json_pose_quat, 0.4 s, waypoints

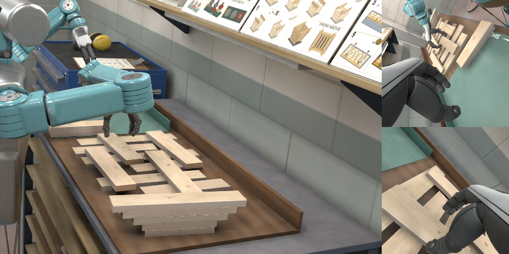R 464 17 91, 0 0 -100, 100 9 0, 69, tips 15 5 124, 21 88 126, 4 89 125. L 478 444 214, 34 0 -94, 0 100 0, 40, tips 15 -19 124, 21 -74 125, 4 -75 125. Base. Camera -123 -1660 696, 42 85 -31, 90 -42 10
{"right": {"position": [0.464, 0.017, 0.091], "rotation": [0.000, 0.675, 0.738, 0.001], "gripper": 0.069, "thumb": [0.015, 0.005, 0.124], "index": [0.021, 0.088, 0.126], "middle": [0.004, 0.089, 0.125]}, "left": {"position": [0.478, 0.444, 0.214], "rotation": [0.173, -0.002, 0.985, 0.000], "gripper": 0.040, "thumb": [0.015, -0.019, 0.124], "index": [0.021, -0.074, 0.125], "middle": [0.004, -0.075, 0.125]}, "base": [0.000, 0.000, 0.000]}

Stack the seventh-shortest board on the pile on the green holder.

{"right": {"position": [0.466, 0.014, 0.047], "rotation": [0.001, 0.681, 0.732, 0.001], "thumb": [0.015, 0.004, 0.124], "index": [0.021, 0.089, 0.125]}, "left": {"position": [0.478, 0.444, 0.215], "thumb": [0.016, -0.019, 0.124]}}
